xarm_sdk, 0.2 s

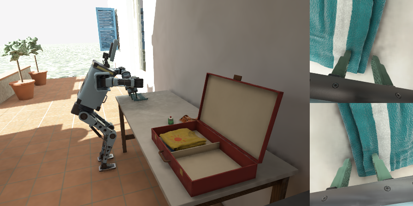R 401 -60 824, 17 0 -98, 98 -2 17, 44. L 408 118 823, 17 -1 -98, -98 3 -17, 44. Base. Camera -73 -2227 1480, 30 90 -31, 94 -33 -3
right.set_servo_cartesian([401.2, -60.4, 823.7, 170.0, 0.0, 88.9])
right.set_gripper_position(338)
left.set_servo_cartesian([407.7, 117.8, 822.9, -170.1, -0.5, -91.9])
left.set_gripper_position(338)
base.move(0.0, 0.0, 0.0)

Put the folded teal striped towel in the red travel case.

right.set_servo_cartesian([401.2, -60.4, 822.2, 170.1, 0.0, 88.9])
left.set_servo_cartesian([407.7, 117.7, 821.9, -170.1, -0.5, -91.9])
base.move(-0.1, 0.0, 0.0)
